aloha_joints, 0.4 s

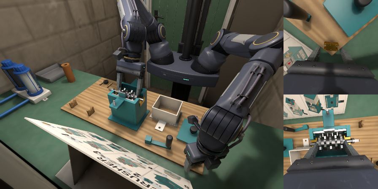R joints 3 34 26 100 -57 48 53, 535 -123 163, 35 0 -94, 0 -100 0, 85. L joints 14 70 32 49 -53 73 -122, 653 215 27, 0 0 -100, -63 78 0, 69. Torso joints 511. Camera 917 147 513, -68 -37 -63, -46 89 -2
[0.241, 1.224, 0.560, 0.859, -0.929, 1.274, -2.134, 0.63, 0.055, 0.597, 0.450, 1.749, -0.986, 0.836, 0.922, 0.77, 0.511]

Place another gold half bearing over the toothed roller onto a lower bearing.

[0.241, 1.225, 0.560, 0.857, -0.928, 1.276, -2.136, 0.27, 0.056, 0.598, 0.450, 1.749, -0.986, 0.835, 0.921, 0.77, 0.511]
